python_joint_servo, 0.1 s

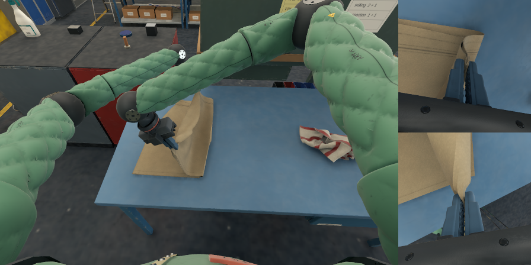R joints 95 7 -111 113 94 -95 108, 524 92 976, -2 -45 -89, -4 -89 45, 4. L joints 67 23 -73 70 88 -72 38, 939 9 912, -2 -45 -89, -4 -89 45, 5. Torso joints 764. Base. Head 0 50. Camera 144 2 1518, 63 0 -77, 0 -100 0
right.servo_j([1.663, 0.118, -1.944, 1.980, 1.648, -1.650, 1.886])
right.gripper.move(0.004)
left.servo_j([1.169, 0.402, -1.268, 1.219, 1.536, -1.259, 0.657])
left.gripper.move(0.005)
torso.move(0.764)
base.move(0.000, 0.000, 0.000)
head.move(0.001, 0.872)

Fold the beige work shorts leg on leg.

right.servo_j([1.648, 0.057, -1.975, 1.921, 1.648, -1.644, 1.879])
right.gripper.move(0.005)
left.servo_j([1.148, 0.415, -1.257, 1.209, 1.554, -1.239, 0.619])
left.gripper.move(0.000)
torso.move(0.766)
